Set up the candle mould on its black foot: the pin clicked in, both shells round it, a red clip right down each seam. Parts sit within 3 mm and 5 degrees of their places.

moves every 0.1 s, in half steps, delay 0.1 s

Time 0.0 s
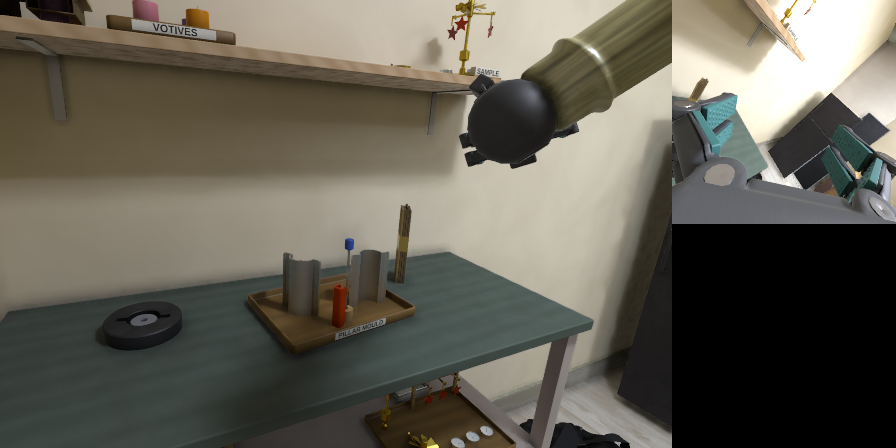C516 R576497406546507589583460461112e645424332

hold
B503500504
B509500515
B517500529
R493504503 B526501543
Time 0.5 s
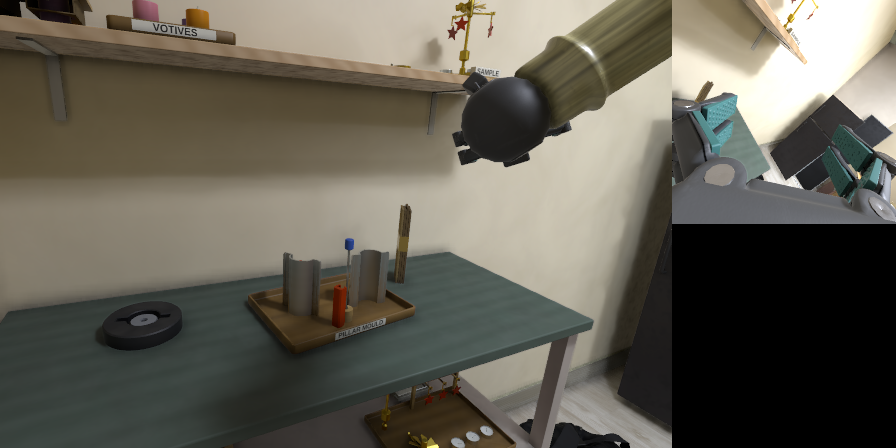C516 R568496406541507591584460465112e640424337

B534502555
R494502501 B539502563
B542503568
B544503572
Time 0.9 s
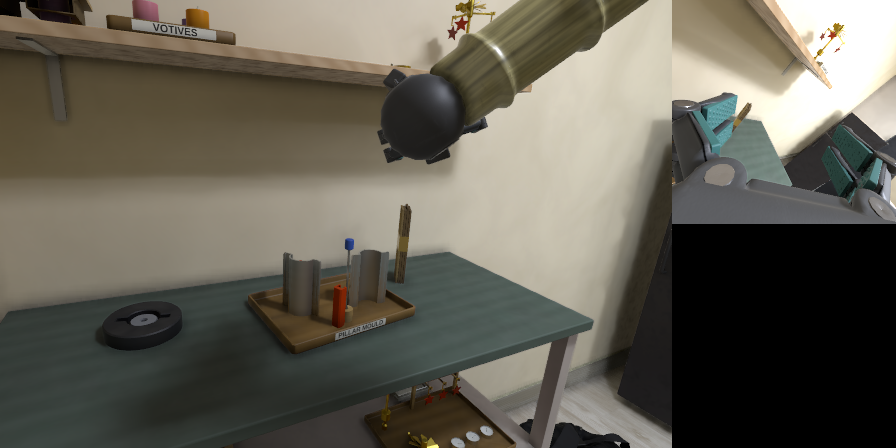C516 R532497408524508597589460481112e616424353

R496498497 B544503571
B543503568
B539502561
B532502551
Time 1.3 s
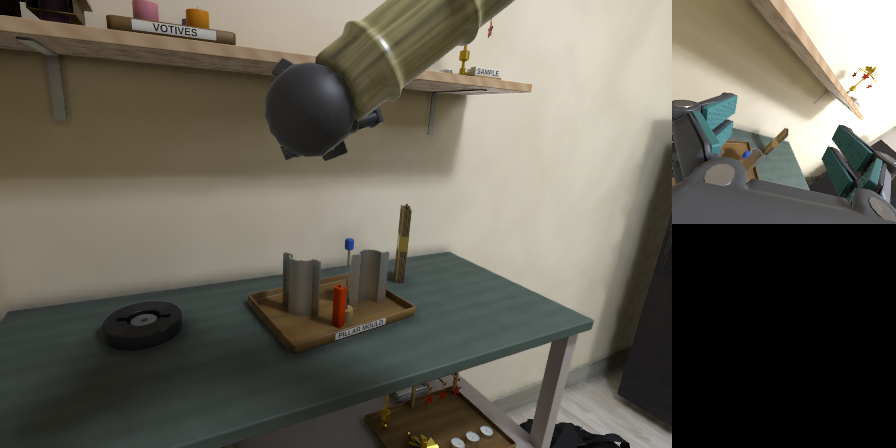C516 R493497402504508600591459500112e587424365

R504498499 B525501541
B517501527
R506498501 B508501513
hold
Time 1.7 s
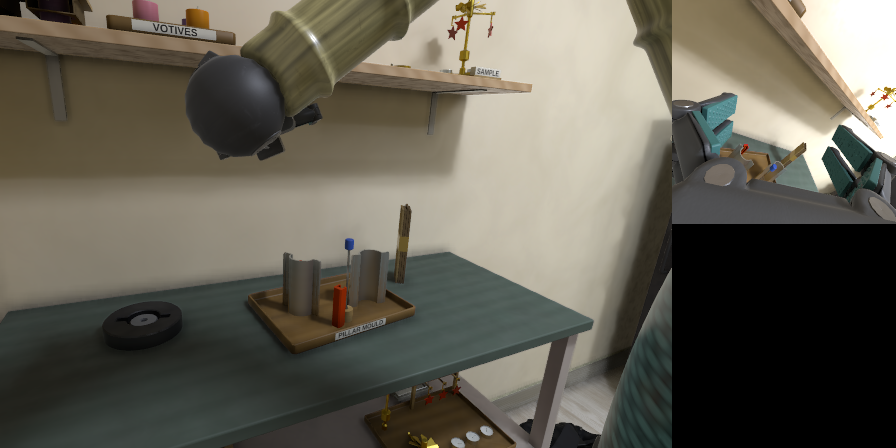C516 R477497397495508600591459508112e574424368

hold
hold
R498502502
hold
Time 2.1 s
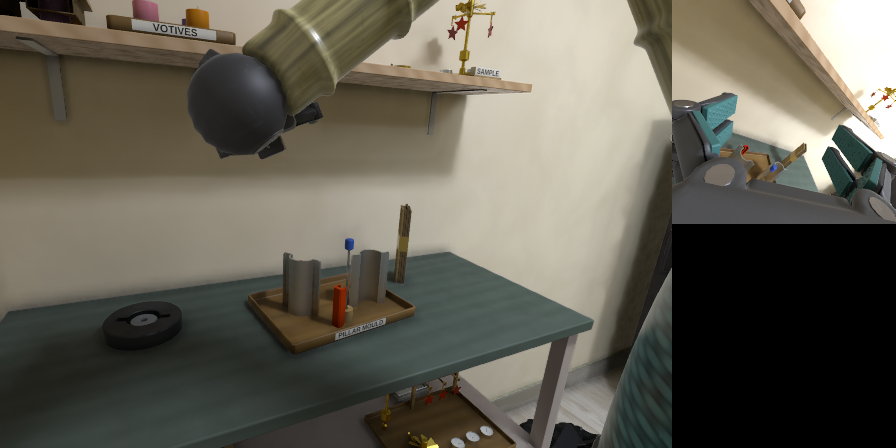C516 R478497397495507600591460508112e575424368

hold
hold
hold
hold
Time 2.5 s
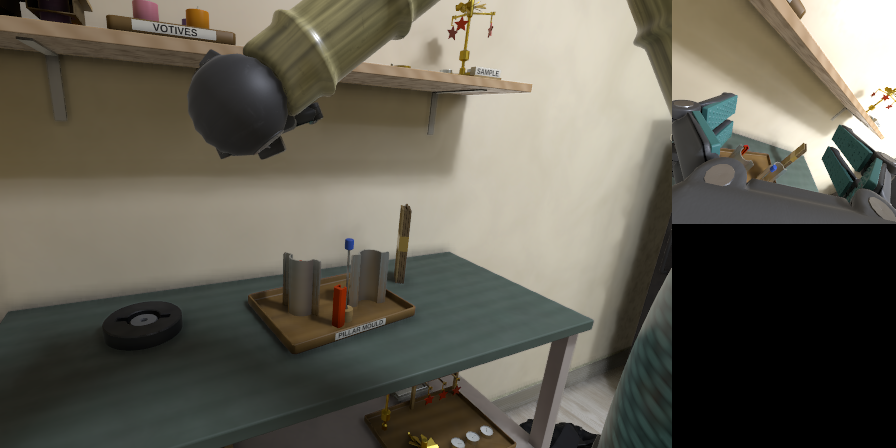C516 R478497397495507600591460508112e575424368

R507508509494498499500 B500500500
R517518519488496498500
R529534533478494496500
R539546545468490495500
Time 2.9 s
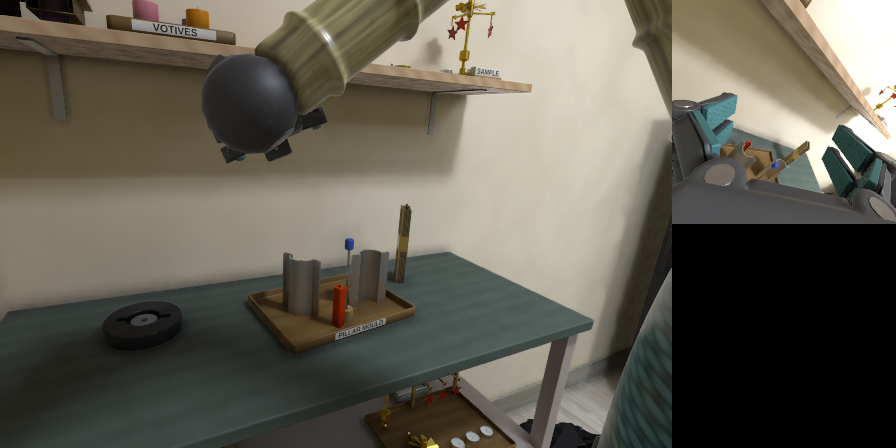C516 R481501401492516598590459514112e580424376

R544554554461488494500
R548556556457488493500
R548556554455486493500
R546556552455486493460
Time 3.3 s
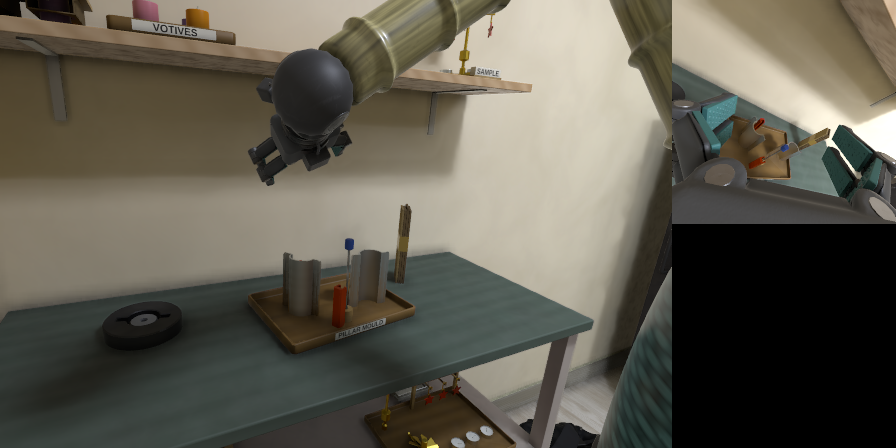C516 R491513412484546587586463535112e598429400

R546556552455486493460
R546554552453486492460
R546552552453486492460
R546552552455486493476
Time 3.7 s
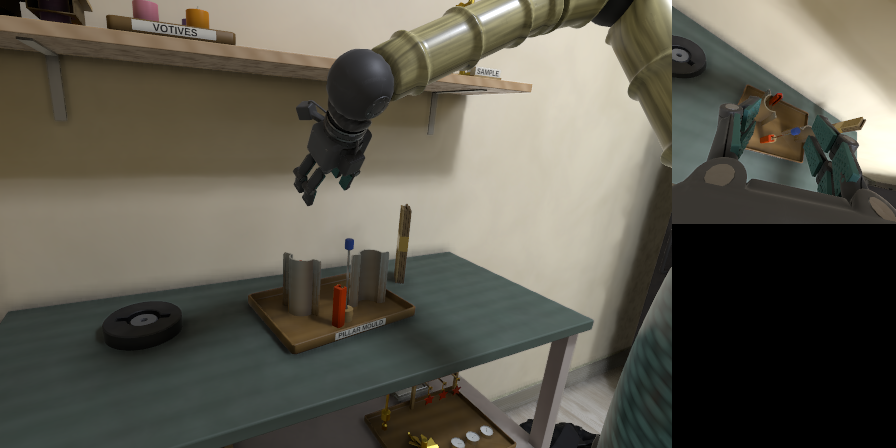C516 R502525424479574564579474556052e620443424

R544552552455486493500
R544552552457488493500
R544550552459488493500
R539546547462490494500
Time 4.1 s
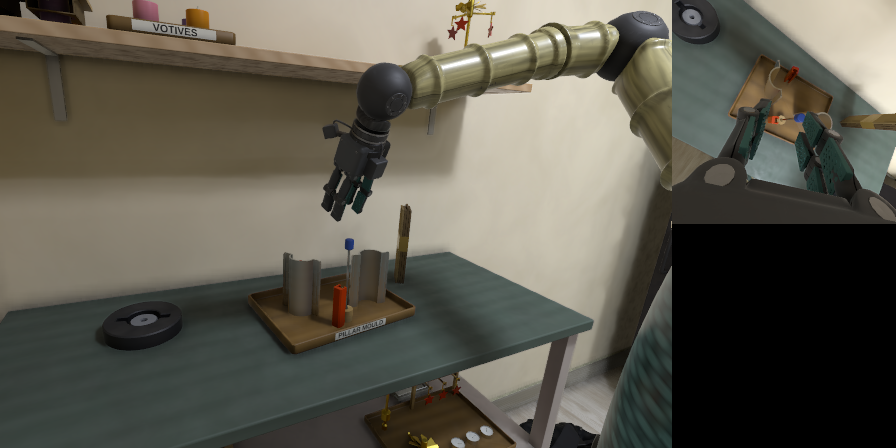C516 R512537435478591534572491569044e639461441

R529534535474492496500
R517522523484494497500
R507512507492498499500
hold
